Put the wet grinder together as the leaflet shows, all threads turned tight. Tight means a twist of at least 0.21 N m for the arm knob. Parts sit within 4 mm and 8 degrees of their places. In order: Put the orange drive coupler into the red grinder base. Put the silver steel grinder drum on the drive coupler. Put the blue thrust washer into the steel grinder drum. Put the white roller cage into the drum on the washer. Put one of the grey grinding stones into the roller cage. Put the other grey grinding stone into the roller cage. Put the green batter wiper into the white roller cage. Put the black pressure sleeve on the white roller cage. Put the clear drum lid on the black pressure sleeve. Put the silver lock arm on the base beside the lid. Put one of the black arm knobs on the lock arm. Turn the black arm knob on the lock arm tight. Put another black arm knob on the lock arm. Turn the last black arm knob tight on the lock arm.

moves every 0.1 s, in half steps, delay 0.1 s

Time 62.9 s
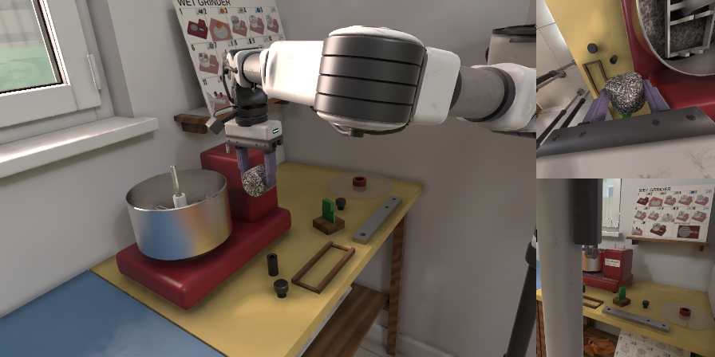C523 R490571423501600500421501561057e526513339

R422434515
R416466520
R415500526
R423540531
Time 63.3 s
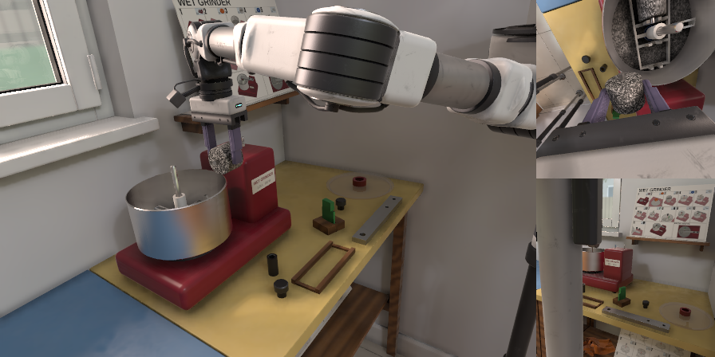C523 R473561426501600500421501561057e522508348

R431566531
R443582529
R455582526
R470566519
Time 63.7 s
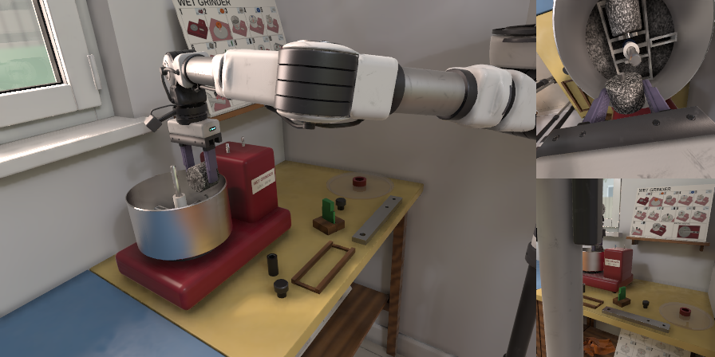C523 R460574432501600500421501561057e515516360

R483546512
R493524507
R498508502
hold
